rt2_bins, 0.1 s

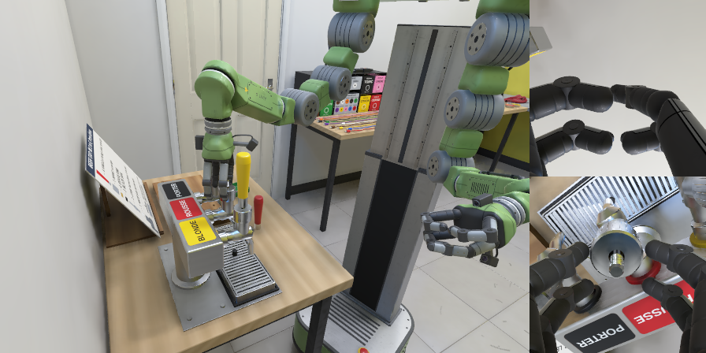R 623 -175 243, 0 0 -100, 74 67 0, 45, tips 19 -31 146, 18 31 147, -18 30 146, -18 -30 146. L 522 282 293, 92 -36 -16, 40 85 35, 0, tips 0 0 147, 18 -11 108, -18 -11 108, -18 11 108. Base. Camera 1010 352 605, -64 -62 -45, -71 70 4

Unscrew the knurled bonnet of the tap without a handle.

0 125 127 128 128 128 86 163 128 128 128 128 128 128 128 128 128 128 128 128 128 128 128 128 128 128 255 128 128 128 128 128 128 128 128 128 128 128 128 128 128 128
